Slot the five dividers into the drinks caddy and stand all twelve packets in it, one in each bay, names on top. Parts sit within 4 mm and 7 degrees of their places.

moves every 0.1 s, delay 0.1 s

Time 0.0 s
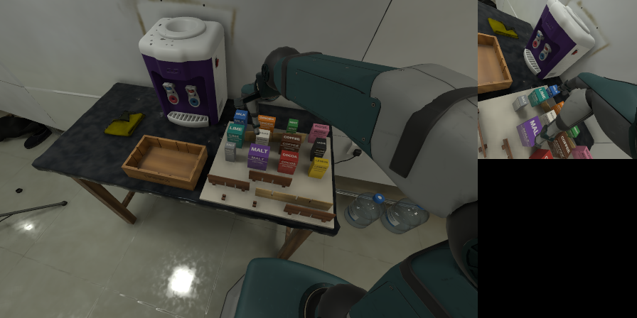C553 R508604366499600500470500595096t515488623i521606624m504606625e548532257 E517553

hold
R500498500
R500492500e500492500
R500484500e500483500
R500477500e500478500
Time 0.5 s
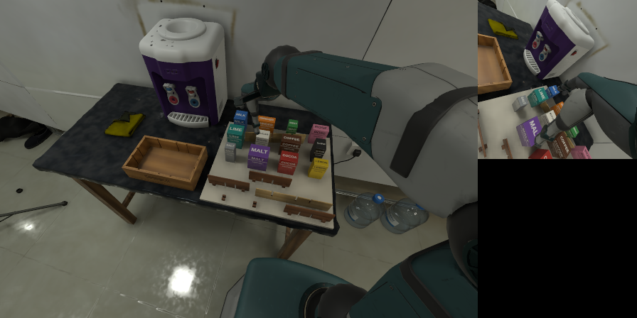C553 R508603366499600500470500595096t515488623i521606624m504606625e548533257 E517553

R500474500e500478499
R500474500e500478499
R501476500e500478500
R501479500e500478500
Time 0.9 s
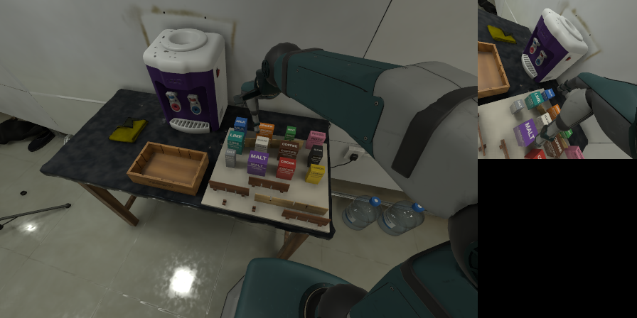C553 R508602366499600500470500595096t515488623i521606624m504606625e548532257 E517553

R500478500e500478500
R500479500e500478500
R500480500e500479500
R500485500e500479501
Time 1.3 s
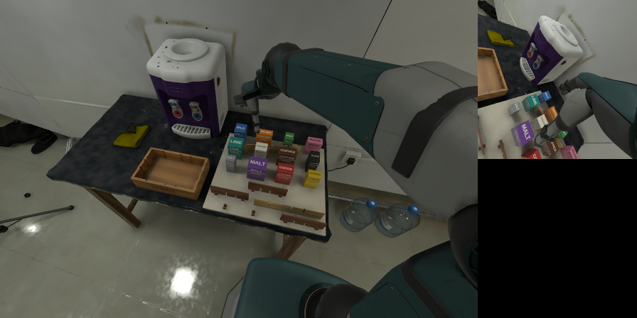C553 R508602366499600500470500595096t515488623i521606624m504606625e548533257 E517553

R500493500e500487501
hold
hold
hold
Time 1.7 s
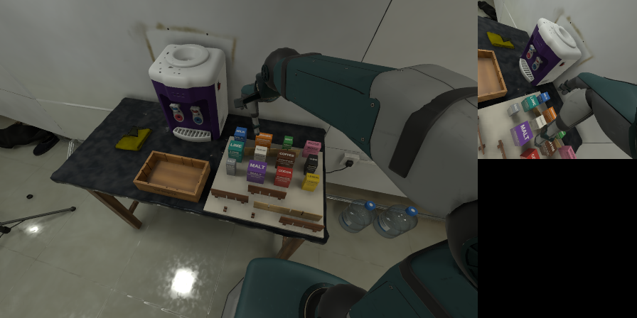C553 R508604366499600500470500595096t515488623i521606624m504606625e548532257 E517553

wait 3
Ri501500500m501500500
Ri502500500
Rm502500500
hold
hold
Ri501500500
hold
R501500500t500503501i500496501m500496500
R513502500500503500500t500511501i500485501m500488500
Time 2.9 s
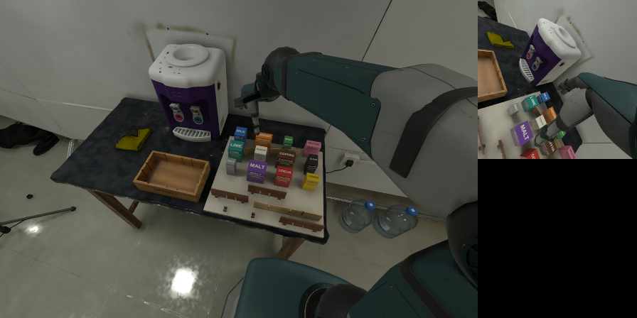C553 R508604366499600500470500595096t515488623i524605624m506606625e548532257 E517553

R528505500500507501500t500511501m500488500
R543509499500511501500t500513500i500489500m500488500
R552510500500513501500t500511500i500489500m500488500
R557512500500513500500t500512500i500488500m500488500
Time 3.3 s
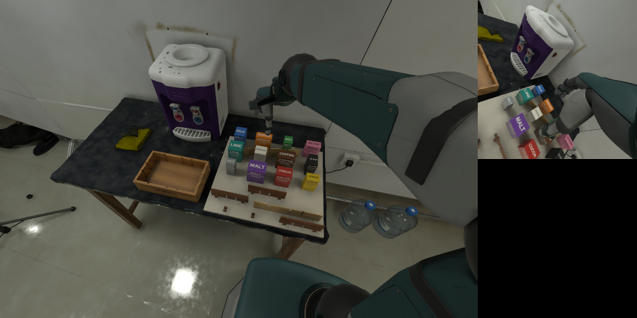C553 R524607366498600500483500599070t515504624i524587626m506590625e550532254 E517553

R559512500500514500500t500513500i500489500m500488500
R559512498500514500500t500511500i500488500m500488500
R560512496500514500500t500510500i500488500m500488500
R560512492500514500500t500509500i500487500m500488500
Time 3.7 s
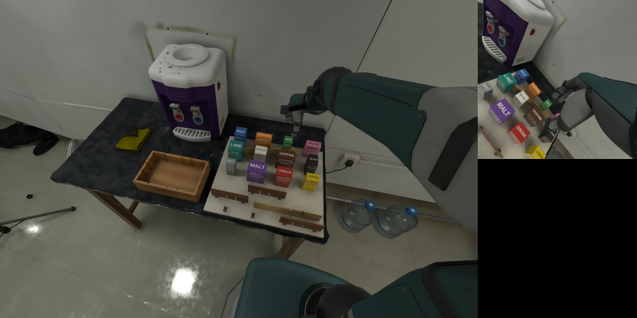C553 R544612365497600500501500600044t515516625i524574626m506576625e551532252 E517553

R559512489500515500500t500510500i500494500m500489500
R559512486500515500500t500510500i500495500m500495500
R558512484500515500500t500500499
R557513482500515500500t500504499i500495499m500496499
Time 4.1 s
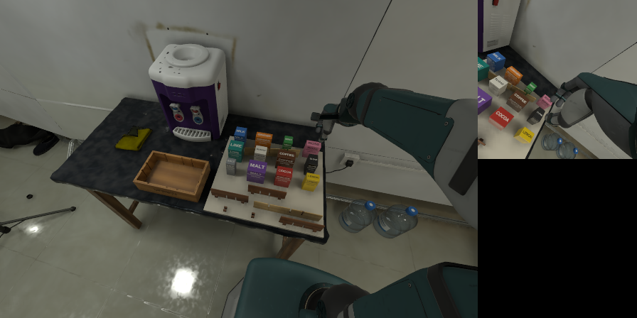C553 R567617361496600501523500597023t515527625i524564626m506565626e552532251 E517553

R557513481500515500500t500501500i500499500m500499500
R556513478500515499500t501508499i500497499m500497499
R555513474500515499500t501513497i499495498m500495498
R554512471500515500500t500501500i500502500m501500500
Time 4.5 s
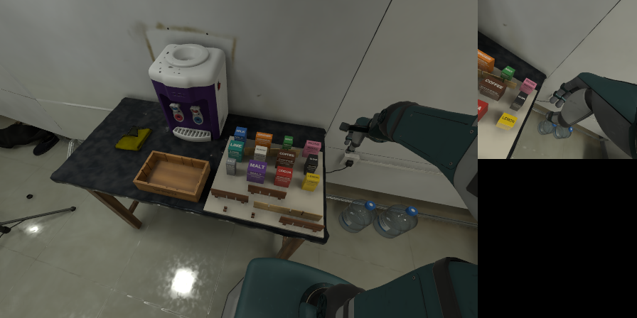C553 R589623353496600502543500590016t516531624i524561625m506563625e553532250 E517553

R552513469500515500500m500502501
R551513467500515500500t499494502
R550513466500515500500
R548513463500516500500
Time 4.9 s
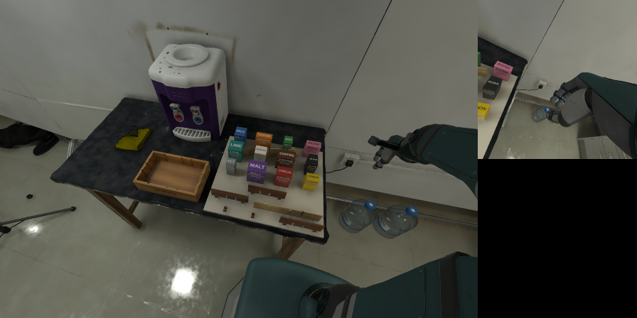C553 R609628341495600503562500578018t515531624i524563625m506563625e554532251 E517553

R546513460500516499500
R543513457500516499500
R541513455500516499500
R539514454500516500500
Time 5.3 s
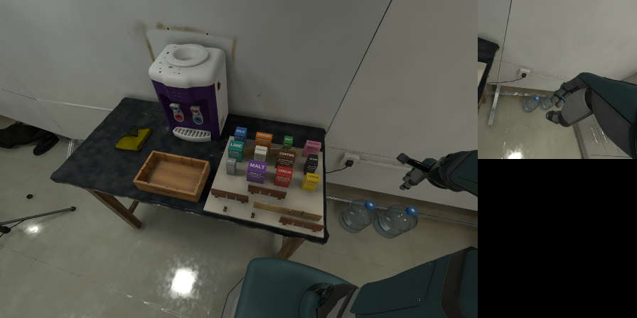C553 R629634323496600505580500560019t515530624i524563625m506563625e556532252 E517553

R538514453500516500500
R535514451500516500500
R533514449500516499500
R529513447500515499500
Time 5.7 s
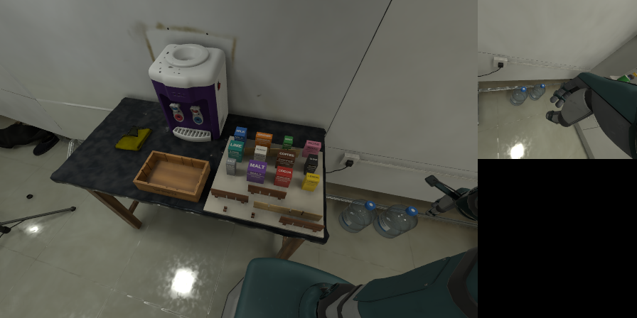C553 R643640305497600507592500540019t515530624i524564625m506563625e560532252 E517553

R526513445500516500500
R523514444500516500500
R522514443500516500500
R519513443500516499500
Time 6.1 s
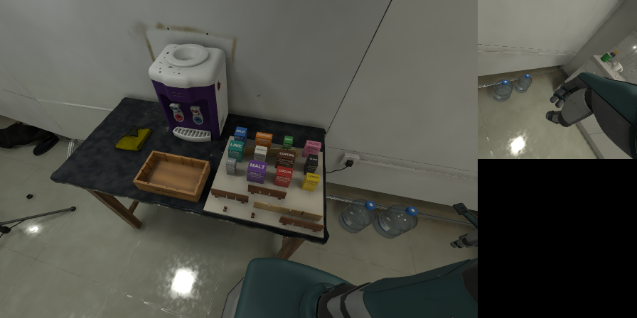C553 R652645286498600509598500521019t515530624i524564625m506563625e564533252 E517553

R516513442500516499500
R511514440500516500500
R508514439500516500500
R505514440500516500500
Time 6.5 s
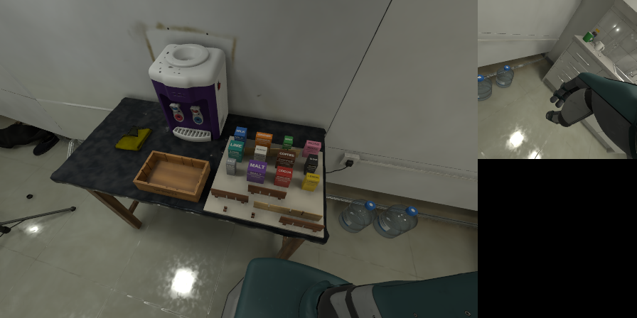C553 R657651263500599510600501497019t515530624i524564625m506563625e569533249 E517553

R504514440500516499500
R503512445500514499500
R502510453499512500500
R501506469499507500500
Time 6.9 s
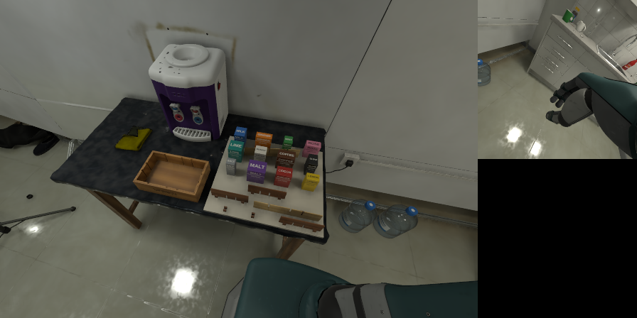C553 R659657240503599511597500474019t515530624i524564625m506563625e575535244 E517553

R500503485499503500500
hold
hold
hold
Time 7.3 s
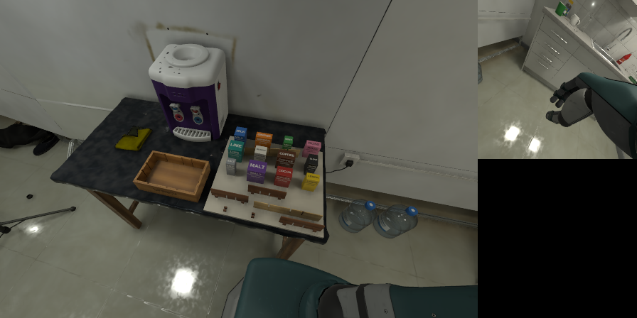C553 R660657236503599510596500472019t515530624i524564625m506563625e576535243 E517553

hold
B500500501
B500500505
B499500511
B498500518
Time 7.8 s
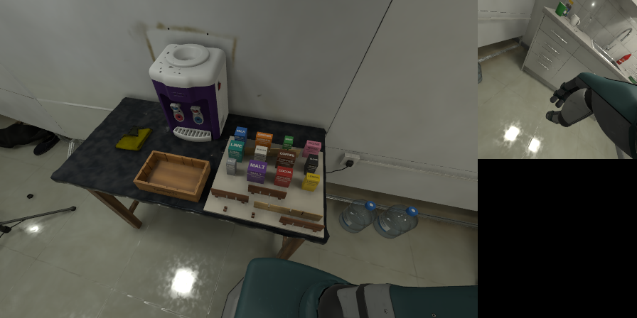C553 R659657236503599510596500472019t515530624i524564625m506563625e576535243 E517553

B497500525
B497500532
B496500538
R500500501 B495500544
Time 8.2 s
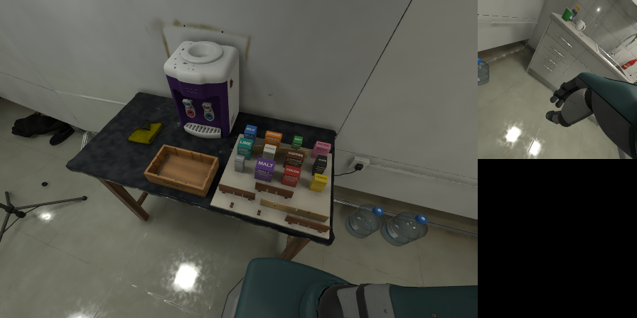C553 R660657236503599510596500472019t515530624i524564625m506563625e576535244 E517553

B495500550
B494500555
B494500560
R500500500500500500500 B493500565
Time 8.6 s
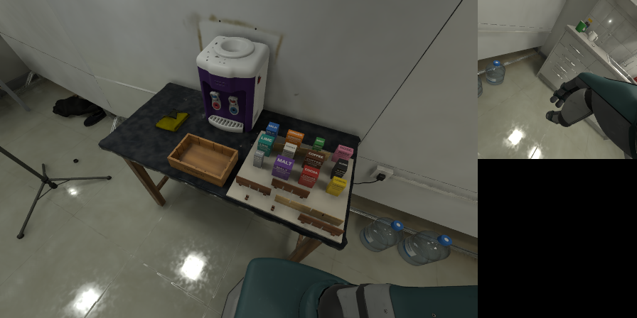C553 R659657236503599510596500472019t515530624i524564625m506563625e576535244 E517553

B493500570
R500500501 B492499574
B492499577
B492499579
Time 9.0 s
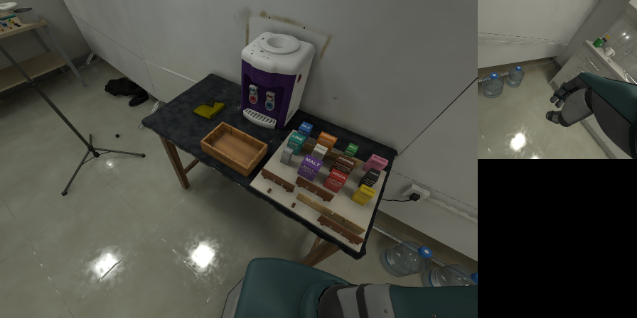C553 R659657236503599510596500472019t515530624i524564625m506563625e576535243 E517553

B491499582
B491499584
B491499586
B491499586
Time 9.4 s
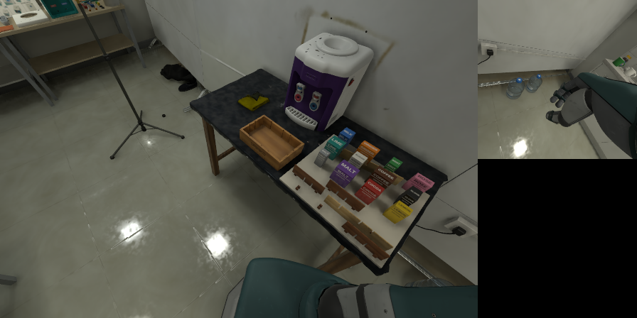C553 R660657236503599510596500472019t515530624i524564625m506563625e576535244 E517553

B491499587
B491499586
B491499586
B491499584
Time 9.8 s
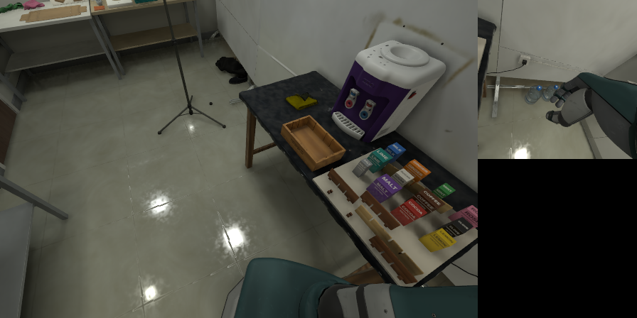C553 R659657236503599510596500472019t515530624i524564625m506563625e576535243 E517553

B491499583
B492499581
B492499578
B492499574
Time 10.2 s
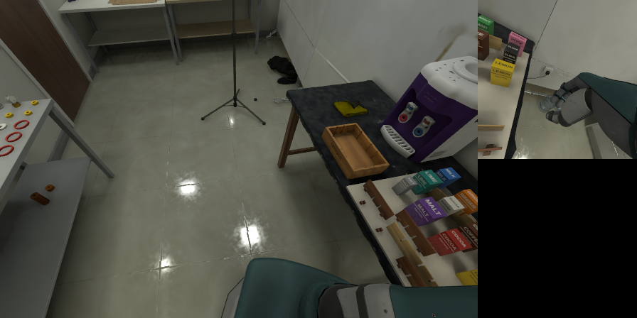C553 R659657236503599510596500472019t515530624i524564625m506563625e576535244 E517553

B493499571
B493499567
B494499562
B494499557
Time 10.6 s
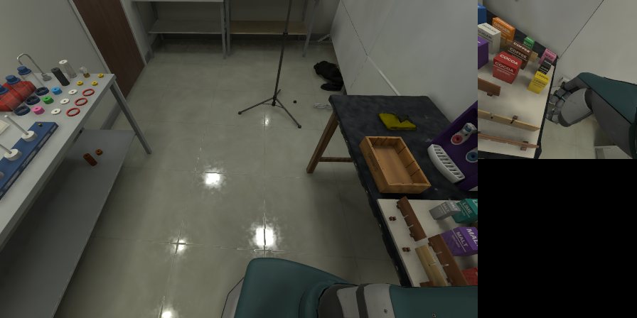C553 R659657236503599510596500472019t515530624i524564625m506563625e576535244 E517553

B495499552
R500500500 B495499546
B496499540
B497499534
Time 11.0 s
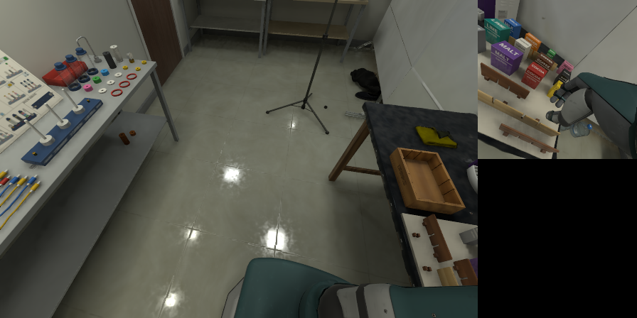C553 R659657236503599510596500472019t515530624i524564625m506563625e576535244 E517553

B498499528
B498500521
B498500515
R500500499 B499500508
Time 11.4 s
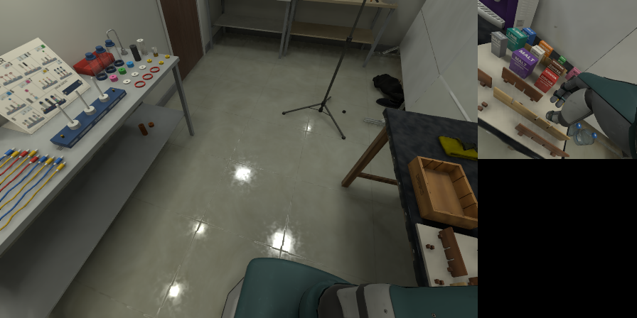C553 R659657236503599510596500472019t515530624i524564625m506563625e576535243 E517553

B504500503
B516500500
B528500501
R501500502 B532500503
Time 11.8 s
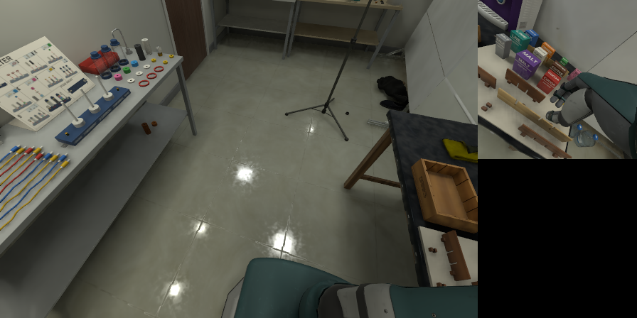C553 R660657236503599510596500472019t515530624i524564625m506563625e577535244 E517553

B524500504
hold
hold
hold
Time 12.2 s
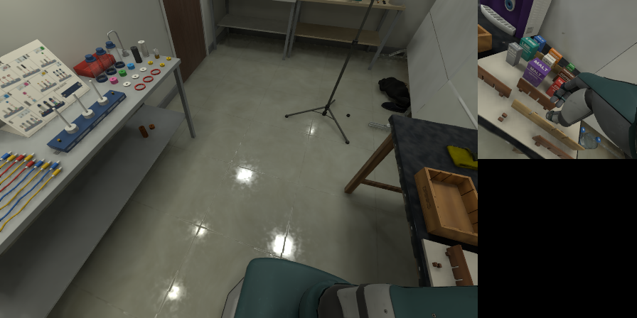C553 R659657235503600510596500472019t515530624i524564625m506563625e576535243 E517553

hold
hold
hold
hold
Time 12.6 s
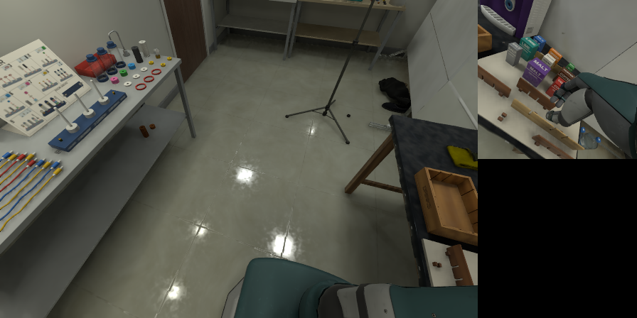C553 R660657236503599510596500472019t515530624i524564625m506563625e576535243 E517553

hold
hold
E491500
E471500
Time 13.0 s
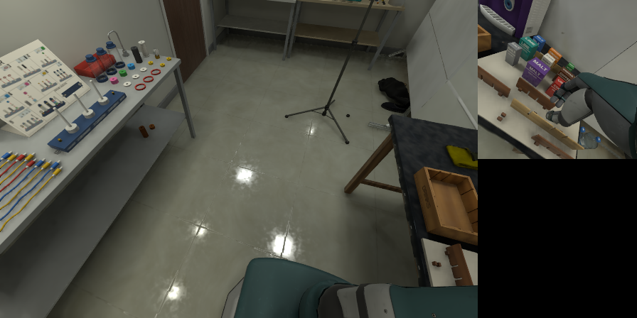C553 R659657236503599510596500472019t515530624i524564625m506563625e576535243 E517553

E444500
E415499
E387499
E363499
